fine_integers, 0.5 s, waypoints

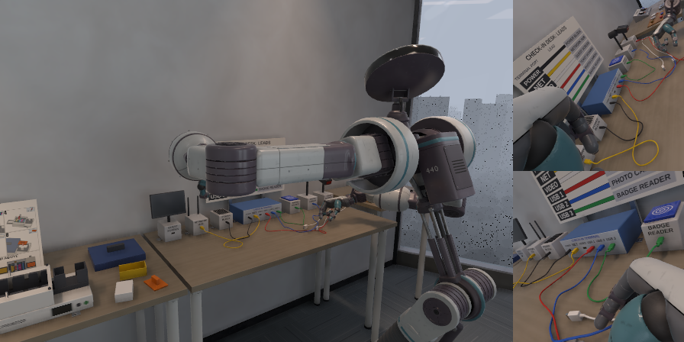R 625 -217 853, -27 78 -57, 95 30 -4, 16, tips 21 32 154, 23 82 155, 9 55 92. L 595 493 1086, 14 -10 -98, -60 78 -17, 9, tips 24 -38 133, 26 -80 135, 9 -54 93. Base. Camera -558 1058 1425, 81 -56 -18, -57 -82 0
62459,-21694,85330,-13578,-18029,-6607,1640,2138,3172,15351,2300,8250,15494,889,5453,9239,59510,49252,108616,-9854,28655,-2199,902,2426,-3757,13326,2623,-7962,13518,879,-5436,9283,0,0,0

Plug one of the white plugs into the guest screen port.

62404,-21297,84471,-13580,-18032,-6611,1155,2140,3516,15354,2302,8079,15479,887,5455,9252,59508,49247,108623,-9853,28654,-2200,907,2439,-3702,13346,2567,-7999,13504,880,-5437,9293,1,-2,2
